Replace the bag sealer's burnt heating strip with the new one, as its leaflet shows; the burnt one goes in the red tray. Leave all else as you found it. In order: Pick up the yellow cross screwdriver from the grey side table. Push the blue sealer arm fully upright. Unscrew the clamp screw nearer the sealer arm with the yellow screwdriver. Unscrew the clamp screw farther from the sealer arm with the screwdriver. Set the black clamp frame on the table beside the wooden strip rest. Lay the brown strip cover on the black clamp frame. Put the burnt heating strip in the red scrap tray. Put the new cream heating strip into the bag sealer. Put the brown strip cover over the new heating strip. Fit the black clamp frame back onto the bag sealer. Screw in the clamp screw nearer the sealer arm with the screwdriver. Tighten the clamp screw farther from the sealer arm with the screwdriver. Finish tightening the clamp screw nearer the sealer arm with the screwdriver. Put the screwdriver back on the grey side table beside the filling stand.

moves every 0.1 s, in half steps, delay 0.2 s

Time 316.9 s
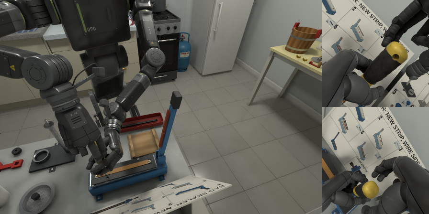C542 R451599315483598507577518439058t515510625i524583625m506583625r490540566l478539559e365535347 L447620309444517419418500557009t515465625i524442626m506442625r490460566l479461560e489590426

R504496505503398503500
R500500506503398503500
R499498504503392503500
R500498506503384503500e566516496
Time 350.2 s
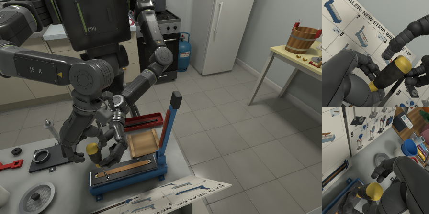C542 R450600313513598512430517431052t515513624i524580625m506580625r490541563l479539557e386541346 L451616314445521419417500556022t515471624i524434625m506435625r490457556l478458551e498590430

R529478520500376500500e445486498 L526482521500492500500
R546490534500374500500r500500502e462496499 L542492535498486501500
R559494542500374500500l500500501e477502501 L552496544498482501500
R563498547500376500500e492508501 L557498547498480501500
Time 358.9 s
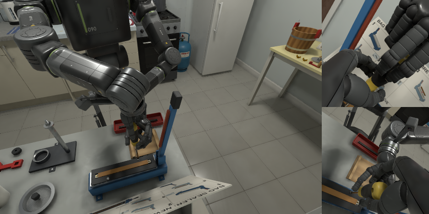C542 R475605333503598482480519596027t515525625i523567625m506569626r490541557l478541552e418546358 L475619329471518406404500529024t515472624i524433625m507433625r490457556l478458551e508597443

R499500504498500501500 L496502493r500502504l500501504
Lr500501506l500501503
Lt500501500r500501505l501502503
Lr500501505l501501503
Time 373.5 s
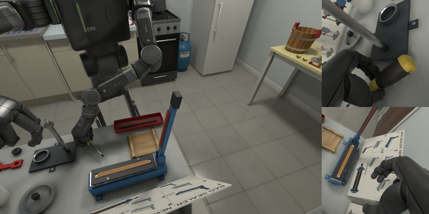C542 R426568298483599498598517512052t515513624i524580625m506581625r490540566l478539560e361535347 L412658361509599493560500580018t515470624i523438625m507436625r490457556l478458551e488586423

hold
hold
L501496504
hold
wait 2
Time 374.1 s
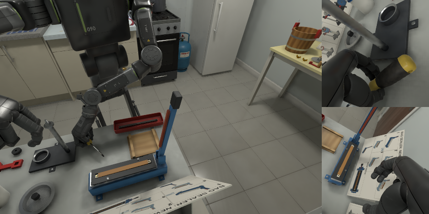C542 R426568298483599498598517512052t515513624i524580625m506581625r490540566l478539560e361535347 L412658362509599493560500580018t515470624i523438625m507436625r490457556l478458551e488586423

L501502502
L501508502e492512507
L501520502e486526517
L501526504e482532522
L501522504e483528520
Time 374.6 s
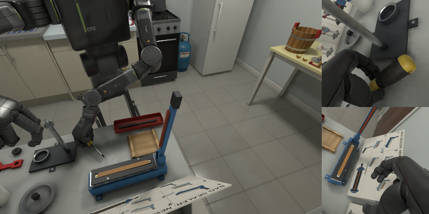C542 R426568298483599498598517512052t515513624i524580625m506581625r490540566l478539560e361535347 L412660361509599493560500580018t515470624i523438625m507436625r490457556l478458551e487589425

L501514502e486520517
L501506502e489516512
L501504502e490512509
L501502504e494508506
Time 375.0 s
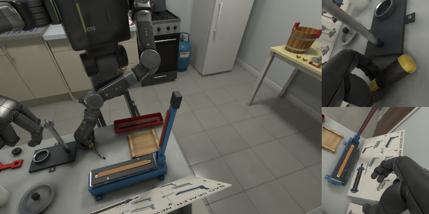C542 R426568298483599498598517512052t515513624i524580625m506581625r490540566l478539560e361535347 L412664361509599493560500580018t515470624i523438625m507437625r490457556l478458551e485593428

hold
hold
L501498502t500483495i500505499
hold
hold
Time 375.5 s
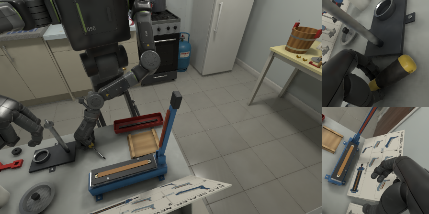C542 R426568298483599498598517512052t515513624i524580625m506581625r490540566l478539560e361535347 L412664361509599493560500580018t515470624i524438625m507437625r490457556l478458551e484594429

hold
R501492504 L501498502
hold
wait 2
Lt500484495
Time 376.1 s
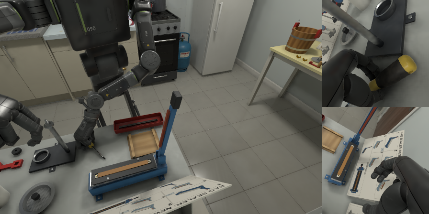C542 R426567298483599498598517512052t515513624i524580625m506581625r490540566l478539560e361535347 L412664361509599493560500580018t515470624i524438625m507437625r490457556l478458551e484594429

L501500504t500492498i500502499m499505498
L501502504499500498500t500501500i500499500m500500501e492510509
Lm500499500e491514511
L501502504500500500500t500501500i500498500m500498500
Lt500502500i500498500m500498499
Lt500503500i500496500m500497500
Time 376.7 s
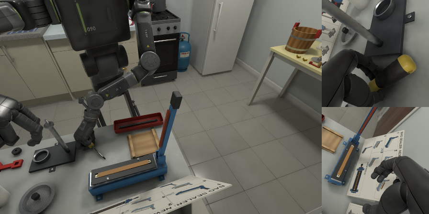C542 R426567298483599498598517512052t515513624i524580625m506581625r490540566l478539560e361535347 L412664361509599493560500580021t515472624i524437625m507435625r490457556l478458551e484596430

L501496502t500509500i500489500m500491500r500501502l500501503
L501490502t500510500i500484500m500490500r500502506
L501480502i499485500m500492500r500502504l501502506
L501468502i500495500r500503504
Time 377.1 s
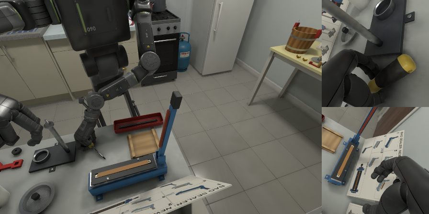C542 R426567298483599498598517512052t515513624i524580625m506581625r490540566l478539560e361535347 L412663361509599493560500580042t514481624i524423625m507426625r490459560l478459554e484596430

L501450504i500502501r500502504l500500503
L502432506l500500502
L511424515l500500502
L523426526r500499501
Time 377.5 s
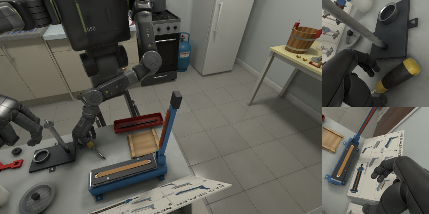C542 R426567298483599498598517512052t515513624i524580625m506581625r490540566l478539560e361535347 L413653362509599493560500580046t514483624i524423626m507424625r490461564l478460558e487594429

L538430540r500499501
L543434549r500499501
L539450542r500499501
L524466530r500500501
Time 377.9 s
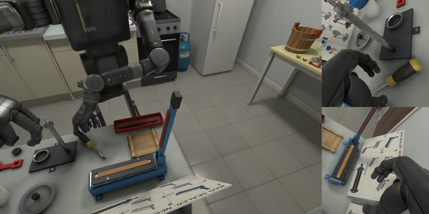C542 R426567298483599498598517512052t515513624i524580625m506581625r490540566l478539560e361535347 L419641369509599493560501580045t514483624i524423626m507423625r490460565l478461559e498592431

L512484517
L504492507
hold
hold
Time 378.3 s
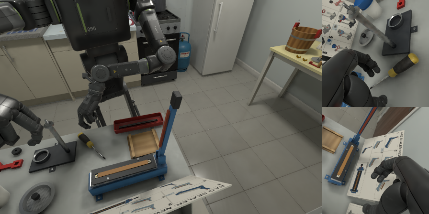C542 R426567298483599498598517512052t515513624i524580625m506581625r490540566l478539560e361535347 L422636372509599493560500580045t514483624i524423626m507423625r490460566l478461559e502591433

hold
hold
hold
hold
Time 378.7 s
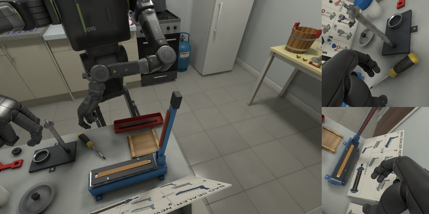C542 R426567298483599498598517512052t515513624i524580625m506581625r490540566l478539560e361535347 L422636372509599493560500580045t514483624i524423626m507423625r490460566l478461559e502591433

hold
hold
hold
hold
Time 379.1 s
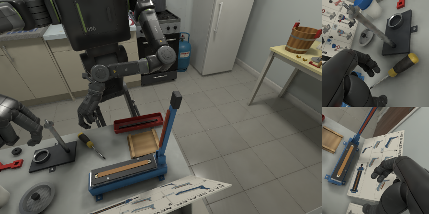C542 R426567298483599498598517512052t515513624i524580625m506581625r490540566l478539560e361535347 L422636372509599493560500580045t514483624i524423626m507423625r490460566l478461559e502591433

done
